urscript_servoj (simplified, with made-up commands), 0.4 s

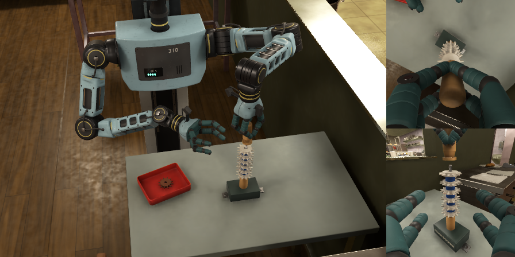R joints 18 19 -63 122 -29 -35 140, 423 130 188, 71 70 -1, 70 -71 0, 66, tips 19 -41 131, 19 41 131, -19 41 131, -19 -42 131. L joints 119 42 -104 86 -69 98 165, 508 214 287, 0 0 -100, -54 84 0, 0, tips 19 4 130, 19 -7 131, -19 -5 129, -19 10 129. Torso joints 626. Base. Camera 1501 -85 1200, -75 10 -66, 16 99 -3
right: servoj([0.3144, 0.3312, -1.1075, 2.1349, -0.5002, -0.6068, 2.4374])
right: rq_move(104)
right: set_thumb([0.019, -0.041, 0.131])
right: set_index([0.019, 0.041, 0.131])
right: set_middle([-0.019, 0.041, 0.131])
right: set_ring([-0.019, -0.042, 0.131])
left: servoj([2.0801, 0.7273, -1.8067, 1.4997, -1.2084, 1.7091, 2.8881])
left: rq_move(255)
left: set_thumb([0.019, 0.004, 0.130])
left: set_index([0.019, -0.007, 0.131])
left: set_middle([-0.019, -0.005, 0.129])
left: set_ring([-0.019, 0.010, 0.129])
set_torso([0.626])
set_base([0.000, 0.000, 0.0000])

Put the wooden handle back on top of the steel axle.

right: servoj([0.3142, 0.3311, -1.1070, 2.1341, -0.5006, -0.6054, 2.4381])
right: rq_move(103)
right: set_thumb([0.019, -0.042, 0.131])
right: set_index([0.019, 0.041, 0.132])
left: servoj([2.0691, 0.7316, -1.8106, 1.5147, -1.2155, 1.6917, 2.8963])
left: set_thumb([0.018, -0.006, 0.125])
left: set_index([0.019, 0.008, 0.123])
left: set_middle([-0.019, 0.005, 0.124])
left: set_ring([-0.019, 0.000, 0.125])
set_base([0.000, 0.000, 0.0001])
